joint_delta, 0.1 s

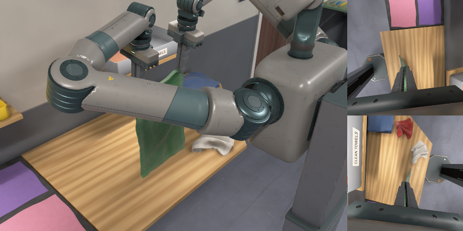R joints 118 12 -92 112 -71 86 8, 473 39 447, 15 0 -99, -99 0 -15, 4. L joints 118 54 -91 128 108 -94 -16, 472 256 446, 14 0 -99, 99 0 14, 7. Torso joints 808. Base. Camera -296 901 1015, 57 -61 -56, -73 -68 0

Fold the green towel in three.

R499500508523519496523496 L503506504524525497520499 B500500500
